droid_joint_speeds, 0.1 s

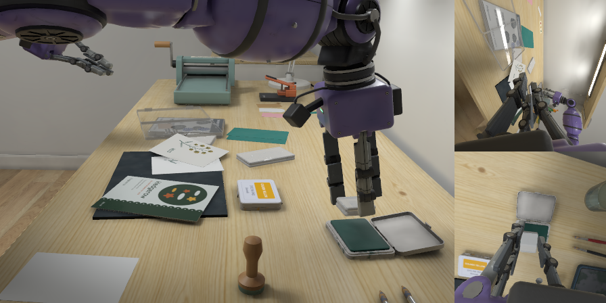R joints 117 103 -91 64 102 -72 31, 622 -663 72, 16 -13 -98, -68 -73 -2, 35. L joints 112 81 -66 139 -134 40 -22, 575 -37 185, 55 -70 -45, 42 -23 88, 5. Torso joints 224. Camera 93 -926 337, 66 67 -34, 71 -70 1

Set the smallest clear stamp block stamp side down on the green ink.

[-0.15, -0.08, -0.04, -0.12, 0.10, 0.16, -0.09, 0.80, 0.00, 0.01, 0.00, 0.00, 0.00, 0.00, 0.00, 0.95, 0.000]
